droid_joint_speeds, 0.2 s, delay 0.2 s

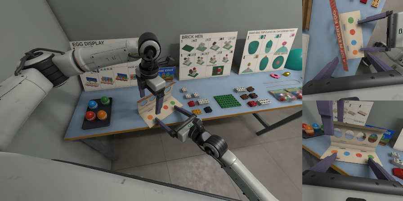R joints 1 32 -36 118 -150 29 -4, 459 -20 16, 65 67 -36, 72 -69 0, 128. L joints 84 25 -80 99 -94 99 30, 443 75 112, 0 0 -100, -68 -73 0, 115. Torso joints 329. Base. Head 10 50. Camera 143 13 494, 63 12 -77, 18 -98 0

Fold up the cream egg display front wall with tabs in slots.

[0.00, 0.00, 0.00, 0.00, 0.00, 0.00, 0.00, 0.00, -0.01, 0.01, 0.00, -0.03, 0.00, 0.00, -0.03, 0.39, 0.000, 0.000, 0.000, 0.00, 0.00, 0.00]
